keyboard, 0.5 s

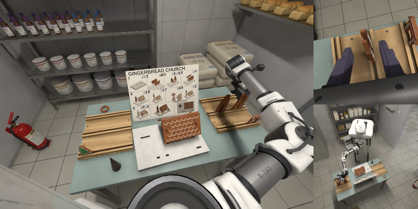R 487 460 539, 63 76 13, 20 0 -98, 41. Base. Head 19 47. Camera 640, 0 73 68, 100 0 0

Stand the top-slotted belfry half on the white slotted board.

> d25 f29 w5
